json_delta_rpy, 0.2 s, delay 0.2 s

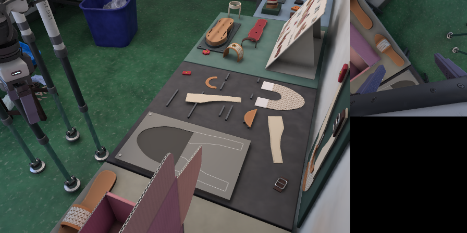R 700 -273 1071, 2 -13 -99, -99 17 -4, 110. Base. Camera 1285 -434 1485, -46 55 -69, 79 61 -5

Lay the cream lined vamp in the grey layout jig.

{"base": {"forward": 11.7, "left": 21.4, "turn_left": 0.0}}
